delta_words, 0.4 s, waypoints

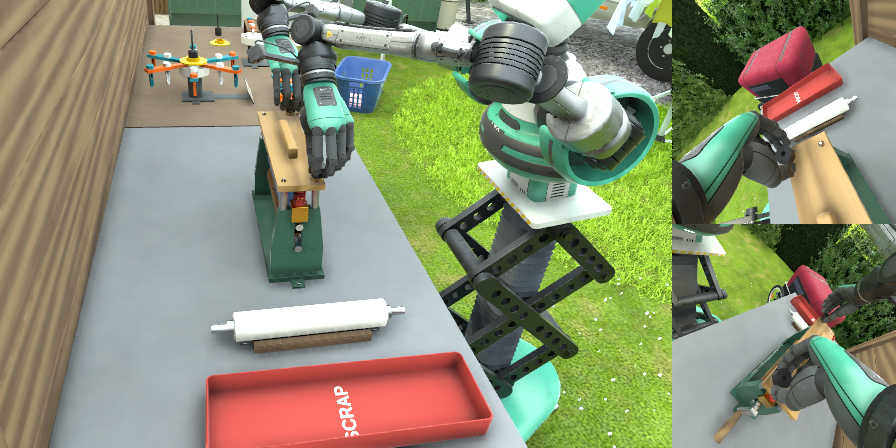R -63 424 1118, -1 100 -1, 51 0 -86, 26, tips 16 26 125, 21 67 126, 3 67 126, -12 59 122, -28 60 109. L -1 423 824, -1 100 -1, -34 0 94, 25, tips 13 -27 124, 21 -67 125, 3 -68 125, -12 -61 122, -27 -63 110. Base. Camera 664, 5 55 83, 100 -8 0

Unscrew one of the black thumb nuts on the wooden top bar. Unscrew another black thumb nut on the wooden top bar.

R right 2 near 1 cw 50 open 9t499496500i500506500m500506500r500509500l500508500 L right 1 up 1 away 3 cw 49 tipright 1 open 8t500505500i500496500m500496500r500496500l500496500 B500500500
